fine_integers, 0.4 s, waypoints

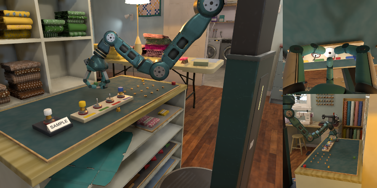R 438 329 870, 0 0 -100, -46 -89 0, 26, tips 0 -22 135, 19 11 135, -19 11 135. Base. Camera -338 844 1145, 66 -68 -32, -72 -69 -1
43797,32938,87040,30495,-7463,18,2644,0,-2172,13478,1854,1070,13507,-1857,1072,13492,0,0,0

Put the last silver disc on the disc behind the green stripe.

38239,38221,86519,31032,-4989,-12,2327,0,-2147,13430,1649,967,13392,-1651,969,13379,-19,0,-5
